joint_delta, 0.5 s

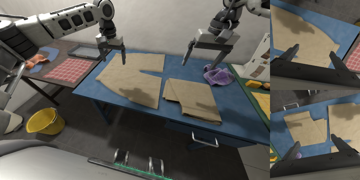R joints 105 36 -93 85 -79 97 -129, 496 -179 1033, 0 0 -100, 4 100 0, 103. L joints 92 39 -84 81 91 -98 40, 517 218 985, 0 0 -100, 3 100 0, 103. Torso joints 386. Base. Head 12 50. Camera 115 16 1255, 63 13 -76, 21 -98 0

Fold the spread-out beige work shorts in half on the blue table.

R497474495531504482703488 L491517503465488503299489
